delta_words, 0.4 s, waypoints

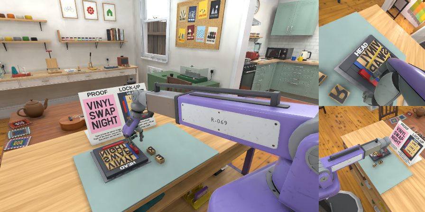R -106 482 691, 28 94 20, -77 34 -54, 13, tips 15 25 122, 15 70 123, 7 36 86, -9 31 78, -18 32 70. Base. Camera 550, 0 38 92, 100 -1 0

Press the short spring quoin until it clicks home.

R right 19 up 9 near 29 open 1t500500500i500501500m499500500r500500500l500500500 B500500500
